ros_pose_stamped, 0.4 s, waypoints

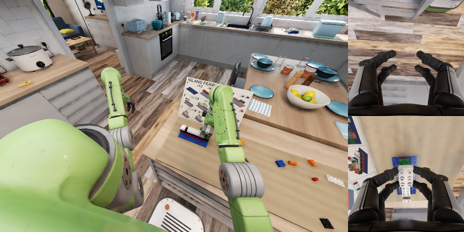R 530 43 130, -1 -1 -100, -100 -3 1, 25, tips 18 -21 146, 18 20 146, -18 20 146, -18 -21 146. L 405 529 145, 0 0 -100, -100 -4 0, 43, tips 18 30 146, 18 -29 146, -18 -30 146, -18 30 147. Base. Camera 103 39 684, 59 31 -75, 46 -89 0
right_pose: {position: {x: 0.5302, y: 0.0431, z: 0.1301}, orientation: {x: 0.716, y: -0.698, z: 0.000, w: 0.006}}
right_gripper: {position: 0.0250}
right_thumb: {thumb_x: 0.0181, thumb_y: -0.0206, thumb_z: 0.1455}
right_index: {index_x: 0.0184, index_y: 0.0204, index_z: 0.1458}
right_middle: {middle_x: -0.0184, middle_y: 0.0204, middle_z: 0.1457}
right_ring: {ring_x: -0.0184, ring_y: -0.0206, ring_z: 0.1456}
left_pose: {position: {x: 0.4054, y: 0.5294, z: 0.1455}, orientation: {x: 0.722, y: -0.692, z: 0.001, w: 0.001}}
left_gripper: {position: 0.0432}
left_thumb: {thumb_x: 0.0183, thumb_y: 0.0297, thumb_z: 0.1464}
left_index: {index_x: 0.0184, index_y: -0.0294, index_z: 0.1461}
left_middle: {middle_x: -0.0184, middle_y: -0.0295, middle_z: 0.1462}
left_ring: {ring_x: -0.0184, ring_y: 0.0297, ring_z: 0.1465}
base: {forward: 0.0000, left: 0.0000, turn_left: 0.000}

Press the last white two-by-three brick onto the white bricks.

right_pose: {position: {x: 0.5310, y: 0.1029, z: 0.1164}, orientation: {x: 0.722, y: -0.692, z: -0.002, w: 0.002}}
right_gripper: {position: 0.0104}
right_thumb: {thumb_x: 0.0181, thumb_y: 0.0043, thumb_z: 0.1342}
right_index: {index_x: 0.0184, index_y: -0.0161, index_z: 0.1269}
right_middle: {middle_x: -0.0184, middle_y: -0.0162, middle_z: 0.1269}
right_ring: {ring_x: -0.0184, ring_y: 0.0160, ring_z: 0.1268}
left_pose: {position: {x: 0.4054, y: 0.5292, z: 0.1456}, orientation: {x: 0.722, y: -0.691, z: 0.001, w: 0.001}}
left_gripper: {position: 0.0435}
left_thumb: {thumb_x: 0.0183, thumb_y: 0.0299, thumb_z: 0.1464}
left_index: {index_x: 0.0184, index_y: -0.0297, index_z: 0.1461}
left_middle: {middle_x: -0.0184, middle_y: -0.0288, middle_z: 0.1461}
left_ring: {ring_x: -0.0184, ring_y: 0.0302, ring_z: 0.1464}
